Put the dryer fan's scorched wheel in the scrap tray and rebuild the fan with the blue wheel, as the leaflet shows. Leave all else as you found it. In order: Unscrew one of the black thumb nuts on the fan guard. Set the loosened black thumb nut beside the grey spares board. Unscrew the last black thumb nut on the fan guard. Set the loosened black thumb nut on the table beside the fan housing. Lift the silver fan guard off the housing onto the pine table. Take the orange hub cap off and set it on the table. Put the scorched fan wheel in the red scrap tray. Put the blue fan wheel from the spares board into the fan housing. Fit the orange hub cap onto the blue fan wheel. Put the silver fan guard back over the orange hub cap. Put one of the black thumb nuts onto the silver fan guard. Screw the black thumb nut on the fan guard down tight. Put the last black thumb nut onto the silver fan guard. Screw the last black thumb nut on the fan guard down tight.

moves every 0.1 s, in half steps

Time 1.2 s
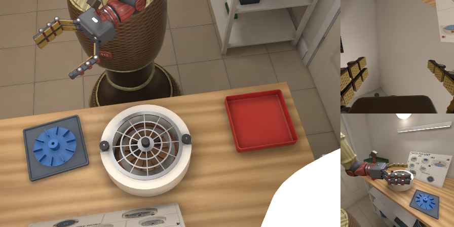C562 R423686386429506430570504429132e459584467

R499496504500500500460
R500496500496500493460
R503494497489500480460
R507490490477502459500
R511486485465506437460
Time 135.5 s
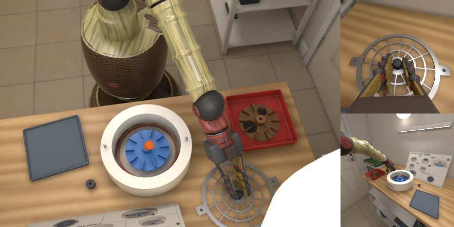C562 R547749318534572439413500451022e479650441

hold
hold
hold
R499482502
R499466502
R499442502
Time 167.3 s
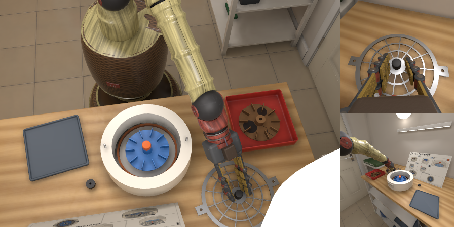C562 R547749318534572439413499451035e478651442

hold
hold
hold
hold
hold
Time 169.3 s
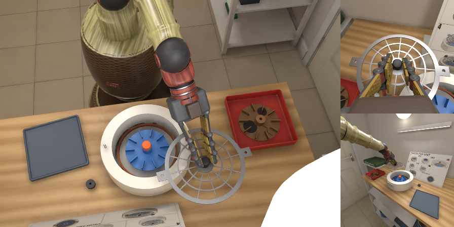C562 R518716332529571436409500459022e459633468

R394488551501512502500
R394486551501514502500
R394488551502514501500
R399492549502514501500
R407500545501514502500
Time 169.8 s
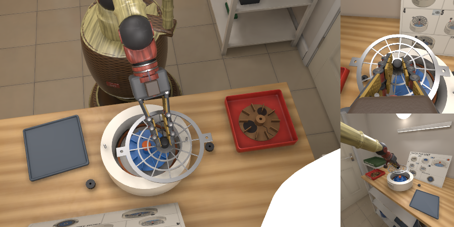C562 R492714345522571433405501470022e450629486

R427512534501512502500
R449524524499508502500
R473526513500504500500
R488520507
R497510503
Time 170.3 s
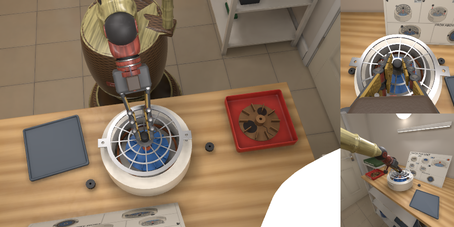C562 R481719350517571432403500476022e448629491

hold
hold
hold
hold
R499500502500502500500
R501504502
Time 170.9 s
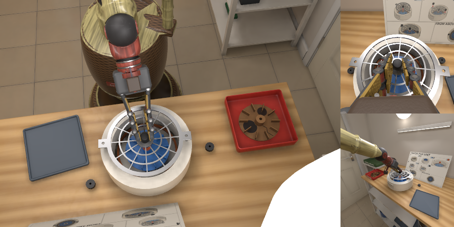C562 R481720350517572432403500476022e448629491

R501506504
R499506504
R497506503
R498506501
R499506502
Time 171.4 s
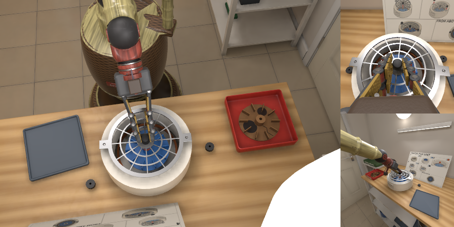C562 R481723350517572432403500476022e448629490

R499506502
R499506504
R497506503
R497506503
R497506503
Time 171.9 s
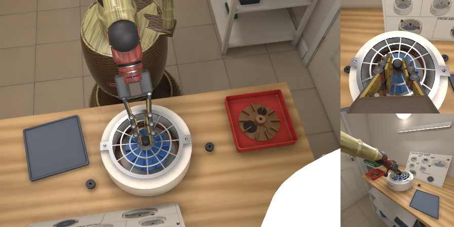C562 R481726350517572432403500476022e449630489

R499506502
R499502502
hold
R499496504
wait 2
R499496502500500500513
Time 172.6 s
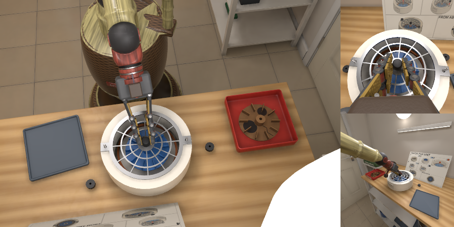C562 R481727350516572432403500476022e449630488

hold
hold
R497496503
hold
hold
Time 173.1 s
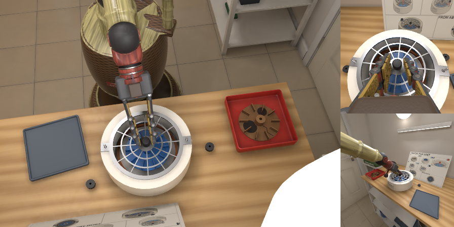C562 R481727350516572432403500476034e449630488

R499498502
hold
R499492502
R499482504
R497466503
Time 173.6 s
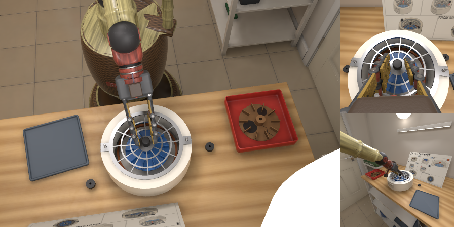C562 R481726350516572432403500476035e449630488

R498450501
R494444498500494506507
R487450494501484517500
R476468489505470533500
R465486479508456549500
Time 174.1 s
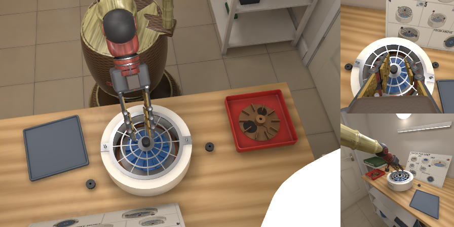C562 R479715349515574435407489465037e448628490

R456502474512442558500
R451510470513434560500
R451510470515428559500
R450512472517424555500
R450512472518422551500
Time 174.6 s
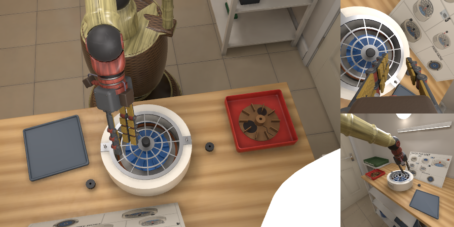C562 R467718341507588453458460419042e450629474

R448512472519420548500
R449510470521416542500
R450512472522414536500
R450514472522414532500
R450512472523412528500
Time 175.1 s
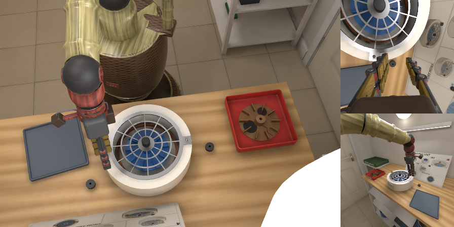C562 R454721333502597475539476411042e448635454

R450512472525410522500
R451512470524410516500
R456518474522416511500
R462526480519428508500
R472536487513448504500
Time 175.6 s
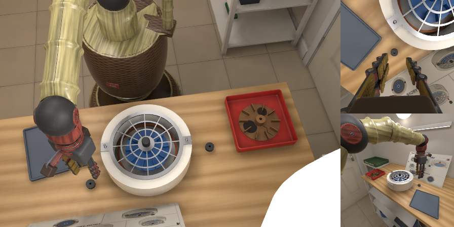C562 R442726326500600496592499461042e445646433

R483550495508472500500
R492556500502488501500
R497560503
R501548502
R499534502
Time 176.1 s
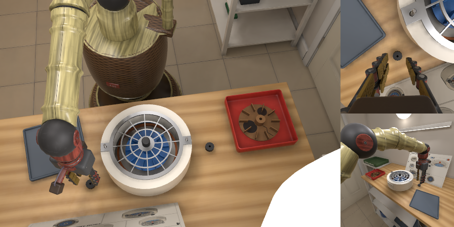C562 R440741324499600500597501474042e444651427

R499518502
hold
hold
hold
hold
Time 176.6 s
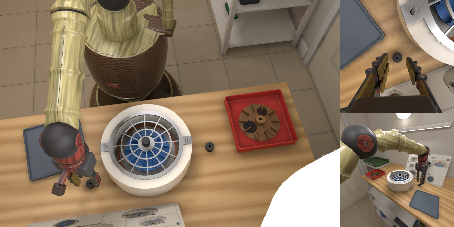C562 R440743324499600500597501474042e444651427

R499502504
R499510504
R501518504
R503524503
R501528504
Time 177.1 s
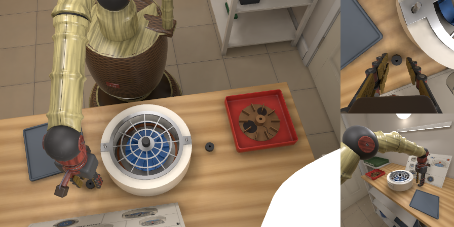C562 R441748325499600500597501474042e444652426

R499526504
R499516504501498498500
R499506502501496498475
R498500501498498499500
R499498502498502499500
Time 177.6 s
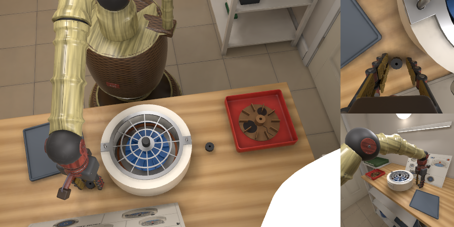C562 R441752325500600500597500476042e444653425

R499496504
hold
hold
hold
hold
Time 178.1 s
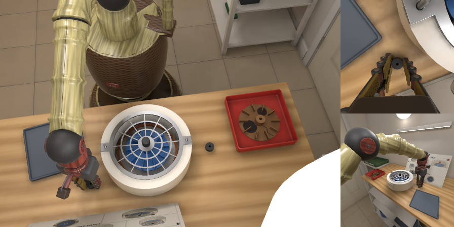C562 R441752325500600500597500475026e444653426

hold
R499486502
R499470502
R499446502
R499430504
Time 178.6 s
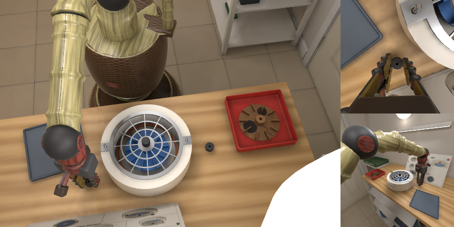C562 R441745325500600499597500475025e444651427

R499418504500500500490
R501416509
R508420521502498501500
R517428539
R527436561500496500500
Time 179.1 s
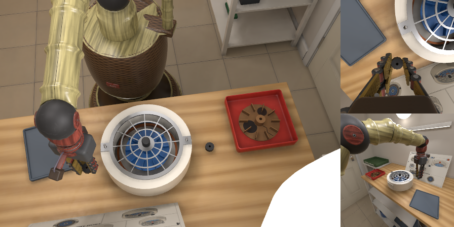C562 R443726330500600500597500476025e445645433

R537446578500494500500
R539456585500492500500
R537466578502492501500
R527488561502494499500
R519510539502496499500
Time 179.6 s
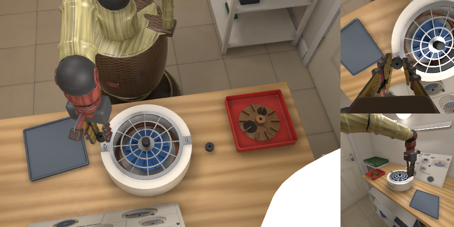C562 R452718348499600499598500482025e448635452

R509520519
R501516509
R499508504
hold
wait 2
R498498499
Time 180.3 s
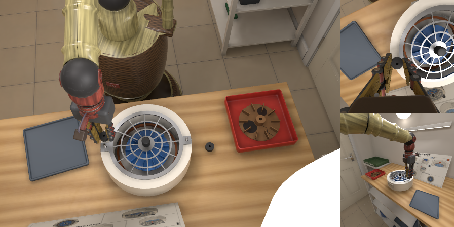C562 R453722350500600500598500482025e449635453

R497500497
R497500495
R498500493
R496498493
R496500493
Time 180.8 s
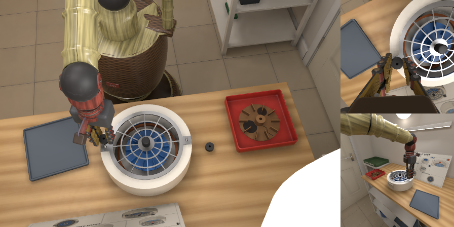C562 R453723348500600500598500482025e449636451

R496500493
R497502495
R499504498
R498506501
R497508503
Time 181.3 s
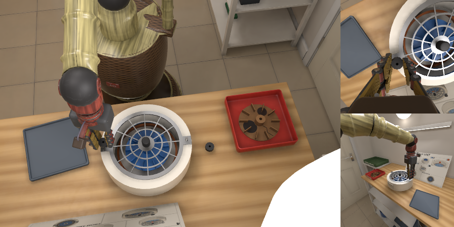C562 R453724346500600500598500482025e449636449

R499506504
R499506502
R499508502
R499510504
R499508504
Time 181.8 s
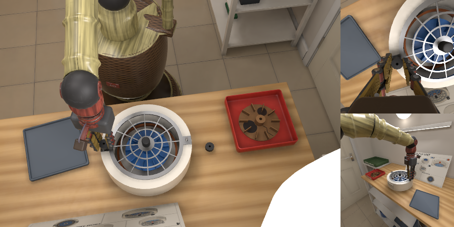C562 R453727346500600500598500482025e449637449

R499504504
R498502501
R498500501
hold
hold
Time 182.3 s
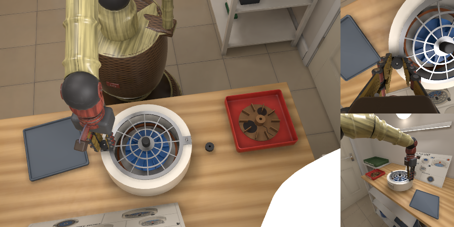C562 R453728346500600500598500482025e449637448

hold
R499498504500508500500
R499498504500546500500
R499498504500590500500
R499498504500612500500
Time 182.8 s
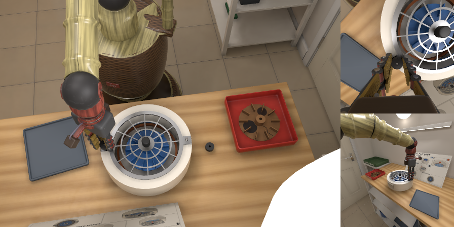C562 R453728346500600500582500443025e449637449

R497498503500616500500
R497498503500616500500
R497498503500616500500
R499498504501616498500
R499498504501616498500
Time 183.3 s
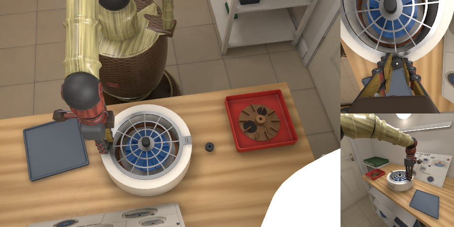C562 R453728346500600500492500400024e449637449

R498498506501616498500
R498498506500616500500
R498498506500618500500
R498498506501618498500
R498498506501616498500
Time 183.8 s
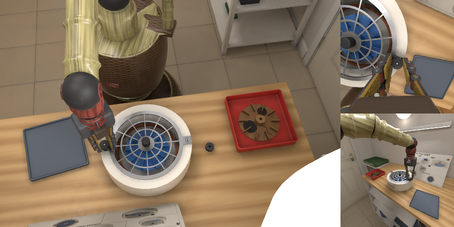C562 R452728346500600499410500457024e449637449

R498498506501616498500
R500498506502616499500
R500498506502616499500
R500498506501616498500
R501498504501616498500
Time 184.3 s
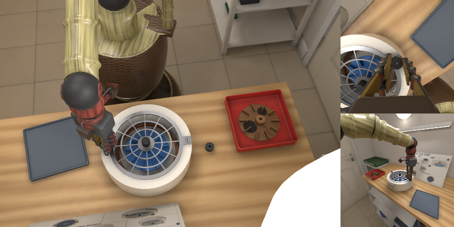C562 R452729346499600500417500556024e449637449

R501498504501616498500
R501498504501616498500
R501498504501616498500
R501498504501616498500
R501498504499616498500
